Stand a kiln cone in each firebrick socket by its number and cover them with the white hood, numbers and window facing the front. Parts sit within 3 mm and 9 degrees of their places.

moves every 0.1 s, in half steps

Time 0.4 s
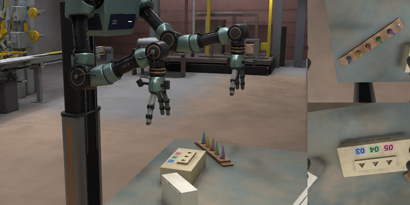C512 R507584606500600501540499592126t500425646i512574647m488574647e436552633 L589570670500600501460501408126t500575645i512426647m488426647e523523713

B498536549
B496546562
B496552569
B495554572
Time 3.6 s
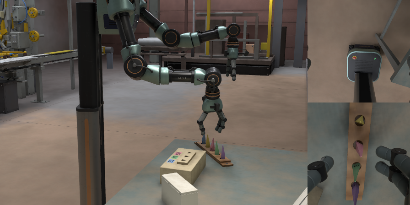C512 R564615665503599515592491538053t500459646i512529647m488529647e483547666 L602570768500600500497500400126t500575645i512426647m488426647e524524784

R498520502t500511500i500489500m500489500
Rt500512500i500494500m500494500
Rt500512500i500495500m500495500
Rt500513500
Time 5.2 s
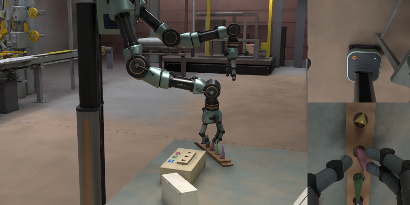C512 R564628665504599515594491534016t500483645i512516646m488516646e485547669 L602570768500600500497500400126t500575645i512426647m488426647e525524784

R498534502
R498514502t500505500i500495500m500495500
R498502502t500505500i500495500m500495500
Rt500505500i500495500m500495500
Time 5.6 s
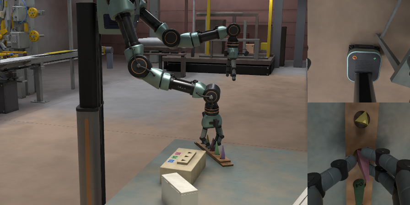C512 R564631665504599515594491534004t500489645i512510647m488510647e487547670 L602570768500600500497500400126t500575645i512426647m488426647e524524784

R498498502t500505500i500495500m500495500
Rt500505500i500495500m500495500
Rt500502499i500498499m500498499
R498494502t500505497i500496498m500496498
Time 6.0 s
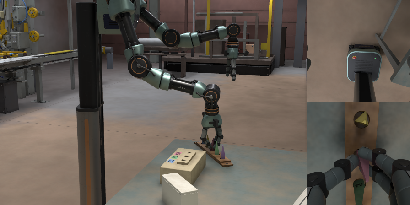C512 R564631665504599515594491534000t500492646i512507647m488508647e487547670 L602570768500600500497500400126t500575645i512426647m488426647e524524784

R498480502t500509495i500493496m500493496
R494464497500502500500t500510495
R485452478498510502500i500493497m500492497
R472450458493520503500m500493497
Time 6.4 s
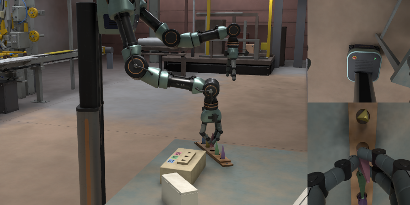C512 R562624662504599513595492529000t500493645i512506646m488506646e484547667 L602570768500600500497500400126t500575645i512426647m488426647e524524784

R459446435489528505500
R450444424487532506500
R449446420487534508500
R449450418487536506500
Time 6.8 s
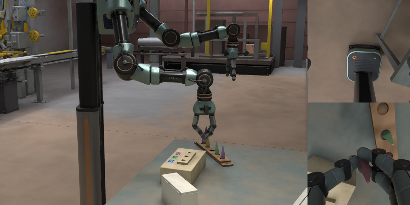C512 R552613646502600503600498507000t500493645i512506646m488506646e474545656 L602570768500600500497500400126t500575645i512426647m488426647e525524784

R447458416496536501500
R444466413505536495500
R440472409509536491500
R443478415512534490500
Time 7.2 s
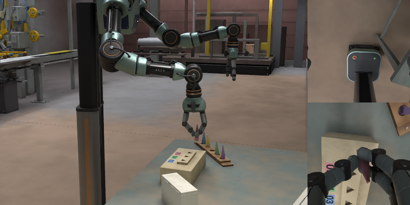C512 R541607628506600505598495481000t500493645i512506646m488506646e461532636 L602570767500600500497500400126t500575645i512426647m488426647e525524784

R452486426510532489500
R464494444507528491500
R477510466505516495500
R488524484
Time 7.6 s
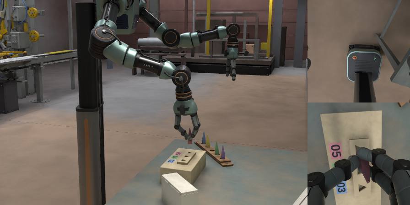C512 R535608617513599508593491465000t500493645i512506646m488506646e454519624 L602570768500600500497500400126t500575645i512426647m488426647e525524784

R494520497
hold
hold
hold
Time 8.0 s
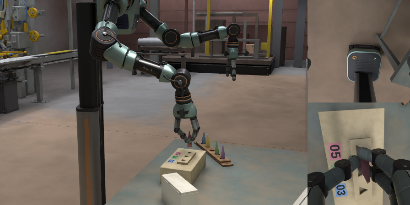C512 R535610617513599508593491465000t500493645i512506646m488506646e454521626 L602570768500600500497500400126t500575645i512426647m488426647e525524784

hold
R498512500501502496500
R500526500
R500528502501502496500
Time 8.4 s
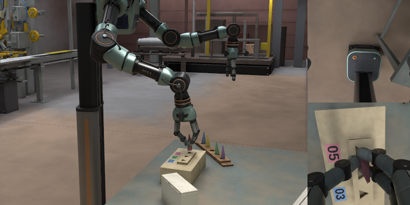C512 R535613617515599509593489464000t500493645i512506646m488506646e455523627 L602570768500600500497500400126t500575645i512426647m488426647e525524784

R498522502
R498518502
R497514504
R497508504
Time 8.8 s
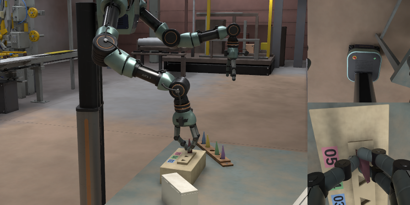C512 R535617617515598509593489464000t500493645i512506646m488506646e455526630 L602570768500600500497500400126t500575645i512426647m488426647e525524784

hold
hold
hold
Rt500504498i500497499m500496499
R498496500t500499500i500499500m500499500
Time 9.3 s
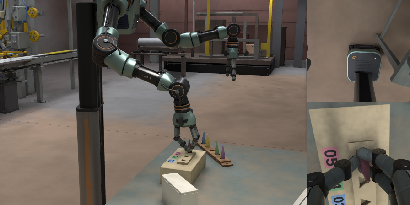C512 R535618617515598509593489464000t500493645i512506646m488506646e455527630 L602570768500600500497500400126t500575645i512426647m488426647e525524784

Rt500498500i500501500m500502500
R498496502t500498500i500503500m500503500
Rt500497500i500504500m500504500
R498492502t500492500i500509500m500509500
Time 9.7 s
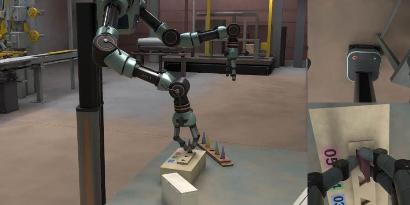C512 R535617617515598509593489464001t500491645i512509646m488509646e455526630 L602570768500600500497500400126t500575645i512426647m488426647e525524784

R498478502t500490500i500512500m500512500
R498460502i500511500m500511500
R500436502i500505500m500505500
R503426508500502500500m500501500
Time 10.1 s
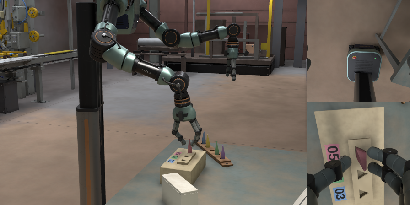C512 R535610616515598508593489464022t500481645i512520646m488520646e454520625 L602570768500600500497500400126t500575645i512426647m488426647e525524784

R516444527500510500500
R532476545500520502500
R548504561500528502500
R560520573500532500500t500499501
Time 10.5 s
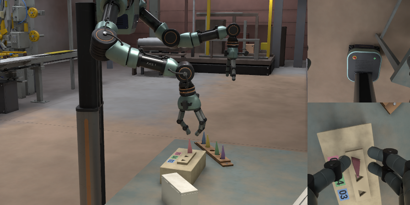C512 R541604624515599506587489453022t500481645i512520646m488520646e456523627 L602570767500600500497500400126t500575645i512426647m488426647e525524784

R562526576500532500500
R562528578500534502500
R562530578500534502500
R562530578500534500500
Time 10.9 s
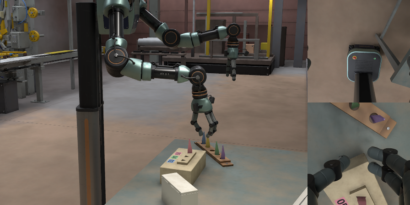C512 R555610640515599503573491433023t500480646i512520646m488520646e467541647 L602570768500600500497500400126t500575645i512426647m488426647e525524784

R557526571498530500500
R548522561498526500500
R536516548500520500500
R525510534500514500500
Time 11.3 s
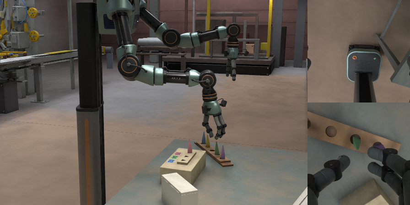C512 R566616653515599500559491420023t500480646i512520646m488520646e478547662 L602570768500600500497500400126t500575645i512426647m488426647e524524784

R512504516498508500500
R501500506
R496498501500500500500
hold
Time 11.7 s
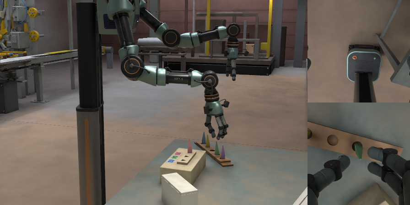C512 R568617654515599499556490418023t500480646i512520646m488520646e480548665 L602570768500600500497500400126t500575645i512426647m488426647e524524784

R498500502
R498516502
R498534502t500504500i500497501m500497501
R498550502502500498500i500496501m500496501
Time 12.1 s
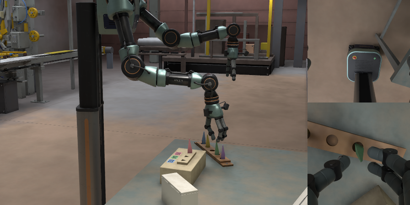C512 R567620654515599499557491418022t500480646i512519646m488519646e481548666 L602570768500600500497500400126t500575645i512426647m488426647e525524784

R498556502t500506499i500496500m500495500
R498548502t500506500i500494500m500494500
R498534502t500505500i500494500m500494500
R498516502t500505500i500495500m500494500
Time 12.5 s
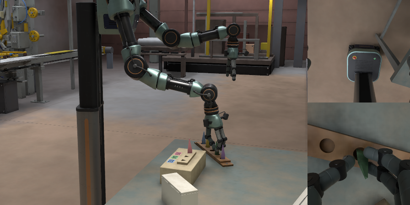C512 R567631654515599500557491418009t500487646i512513647m488513647e484548668 L602570768500600500497500400126t500575645i512426647m488426647e525524784

Rt500505500i500494500m500494500
Rt500505500i500494500m500494500
Rt500505500i500494500m500494500
Rt500502499i500498499m500498499
